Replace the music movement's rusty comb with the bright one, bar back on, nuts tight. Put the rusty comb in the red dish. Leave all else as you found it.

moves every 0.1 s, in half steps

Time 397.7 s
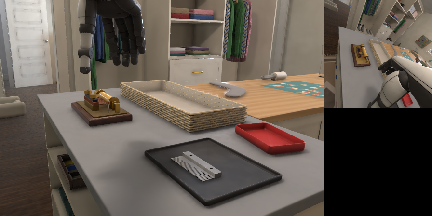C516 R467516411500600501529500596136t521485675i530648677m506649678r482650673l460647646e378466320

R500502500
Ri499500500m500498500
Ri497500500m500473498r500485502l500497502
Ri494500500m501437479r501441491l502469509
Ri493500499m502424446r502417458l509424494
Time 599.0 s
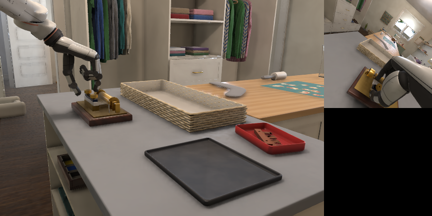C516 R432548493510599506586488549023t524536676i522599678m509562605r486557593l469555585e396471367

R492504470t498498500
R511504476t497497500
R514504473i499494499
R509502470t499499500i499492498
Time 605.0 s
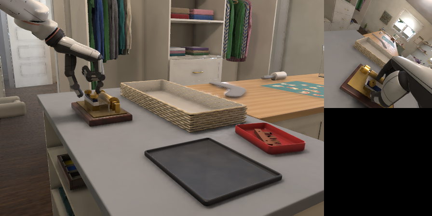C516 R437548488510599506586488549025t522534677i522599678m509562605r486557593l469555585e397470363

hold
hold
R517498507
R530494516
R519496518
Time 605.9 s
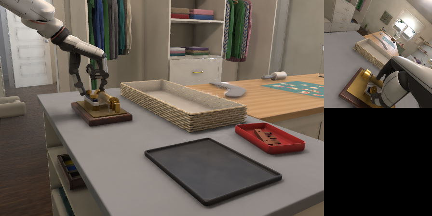C516 R440547493510599505586488550030t517529677i522599678m509562605r486557593l469555585e398472368

R492504522t507508499
R465508491t506511499
R439510458t503510499
R454506454t500503500
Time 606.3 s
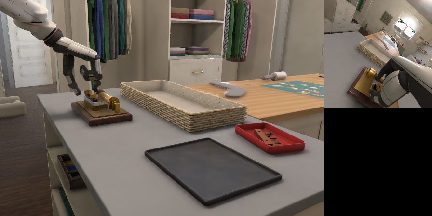C516 R432549493510599506586488549022t524537676i522599678m509562606r486557593l469555585e396471367

R493504471t498498500
R511504476t497497500i499496499
R512504472t498497500i499493499
R508502471
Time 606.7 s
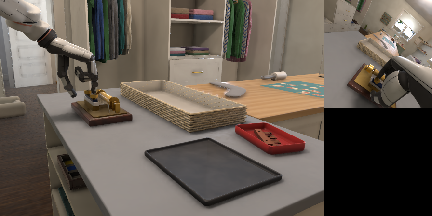C516 R431549489511599506586487550027t522535676i521605679m509562606r486557593l469555585e396469362

R511500476i500490499
R540496506i501490499
R565492535i501492499
R546494539i501500500
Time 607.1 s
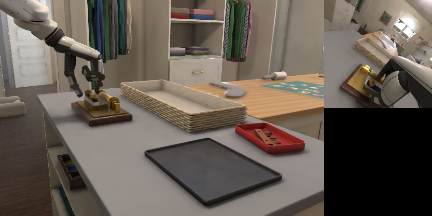C516 R440548489510599506586488549023t521534676i522595678m509561605r486557593l469555585e398470364

R506498523i500503500
R488498518i499504500
R487500523t504503500
R492502526t505505500
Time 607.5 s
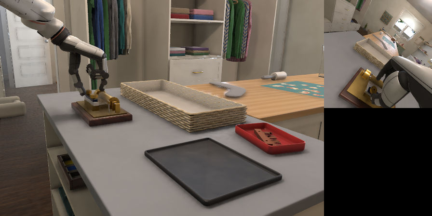C516 R440547493510599505586489550030t517529677i522598678m509562605r486557593l469555585e398472368

R491502520t506508499
R464508489t505511499
R438510460t503511499
R456506455t500503500
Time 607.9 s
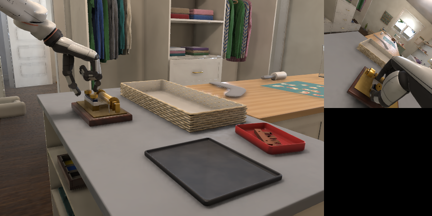C516 R433549494510599506586488549024t523535676i521599678m509562606r486557593l469555585e396471367

R493504471t498498500
R511504476t498496500
R514504473i500493499
R508502471i500492499
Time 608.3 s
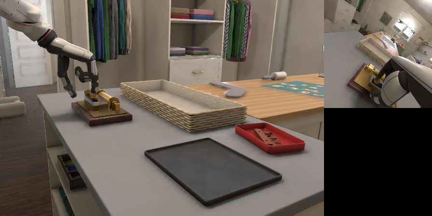C516 R432549488511599506586488550028t522534676i521605678m509562606r486557593l469555585e396469362

R509500477i501491499
R540494506i501490499
R565490535
R547494537i500499500
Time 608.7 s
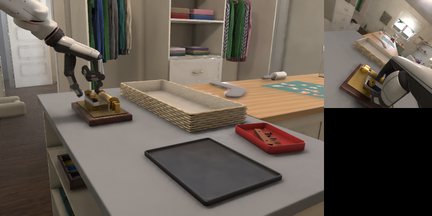C516 R439548489510599506586488549023t522534676i522595677m509561605r486557593l469555585e398470364

R507500525i500503500
R488500518
R487500523i499503500
R492502526t505505500
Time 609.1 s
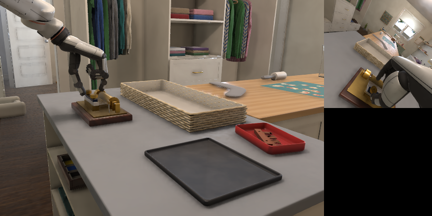C516 R439547494510599505586489550030t517528677i522598677m509562605r486557593l469555585e398472368

R492502522t506508500
R465508491t506510500
R438510460t503510499
R456506455t500503500
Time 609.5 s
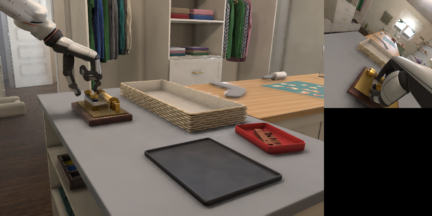C516 R432549493510599506586488549023t524536677i521599678m509562606r486557593l469555585e396471367

R493504471t498498500
R511504476i500495500
R514504473i500493500
R509502470t499499500i500491500
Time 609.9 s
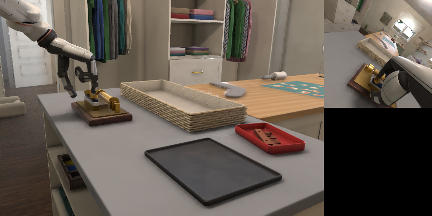C516 R432549488511599506586488550027t522534677i521605679m509562605r486557593l469555585e396469362

R510500475i500490499
R539494507i500490499
R566490538i501494499
R547496537i500500499
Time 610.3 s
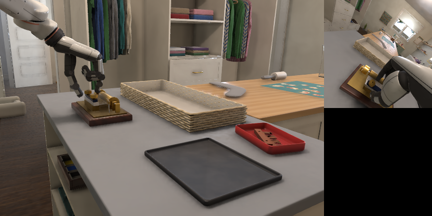C516 R437548488511599506586488549023t522534677i521596678m509561605r486557593l469555585e398470364

R506500523i500503500
R486498520
R487500523i499503501
R492502526t506505499i500502500
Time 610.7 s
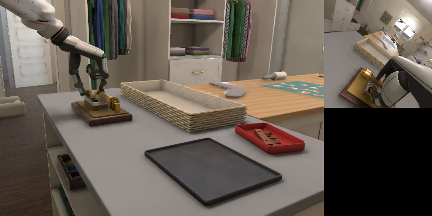C516 R439548494510599505586489550030t516528677i522598678m509562606r486557593l469555585e398472368

R491502523t508508499
R464508492t509511499
R439510458t505510499
R457506456t500502500
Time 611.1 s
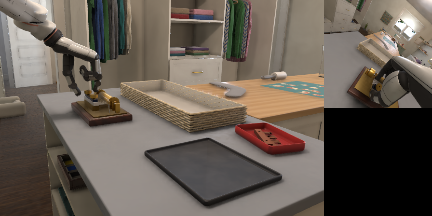C516 R432549493510599506586488549023t524536676i522599678m509562606r486557593l469555585e396471367

R493504471t497498500
R511504476i499495499
R512502472t498498500i499493499
R509500470i499492499
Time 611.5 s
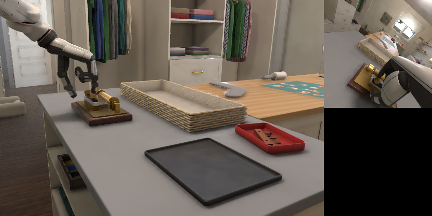C516 R432549488511599506586488550027t522535676i521606679m509562606r486557593l469555585e396469362

R508500474i500490499
R521498498t500499500i501491499
R535496519i501492499
R529498518i500498500
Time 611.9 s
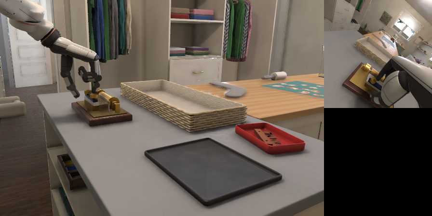C516 R436548487510599506586488549023t522534676i522595678m509561605r486557593l469555585e397469362

Ri500503500
hold
Ri500503500
hold
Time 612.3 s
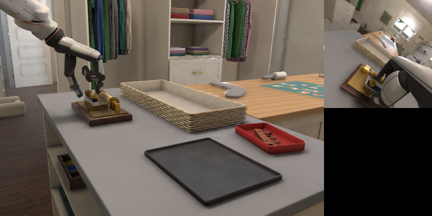C516 R437548488510599506586488549025t522534676i522599678m509562605r486557593l469555585e397470363

hold
hold
R496502512493494510500
R492504522486486520500
R496504517489472516500
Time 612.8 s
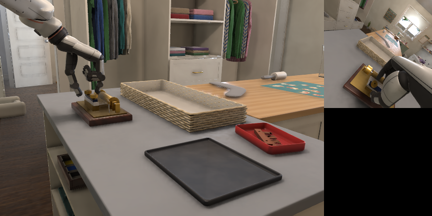C516 R436549490503600501584497554025t522534676i522599678m509562605r486557593l469555585e398471366

R499502504497462508500
R502498497503458502500
R502498497503458499500
R502500497502458501500
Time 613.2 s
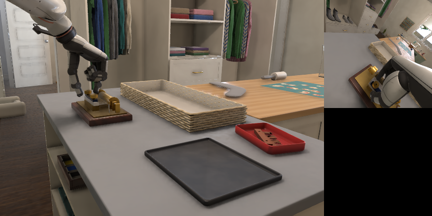C516 R436549491501600499564500577025t522534676i522599678m509562605r486557593l469555585e400470363

R499502497502456501500
R502500497502456501500
R502500497502460501500
R502500497502476501500
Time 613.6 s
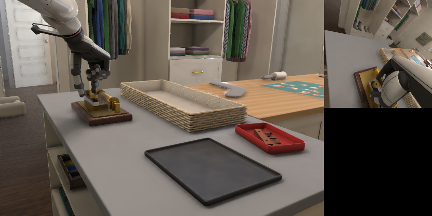C516 R436549491501600499536500593025t522534676i522599678m509562605r486557593l469555585e402469360

hold
hold
R501502498t500502500i500499500
Rt500508500i500493500
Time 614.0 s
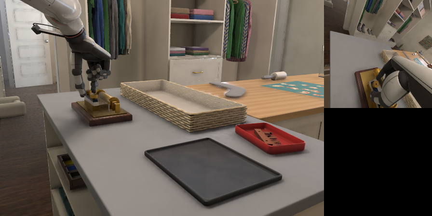C516 R436549491501600500533500594025t522534676i522599678m509562605r486557593l469555585e403469360

Rt500511500i500490500
Rt500510500i500489500
Rt500499500i500499500
Rt500506498i500493498m500500498r500500498l501501498
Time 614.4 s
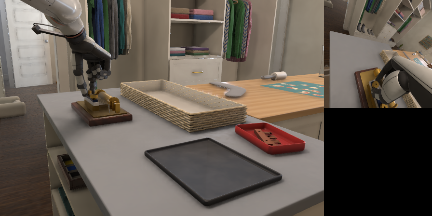C516 R436549491501600500533500594010t522544676i522589678m509562605r486557593l469555585e403469360

Rt501514496i502485495m500499495r500500496l501501496
Rt502522494i503479493m500499495r500500496l501501496
Rt502518495m500500495r500500496l501501496
Rt502518495m500500495r500500496l501501496
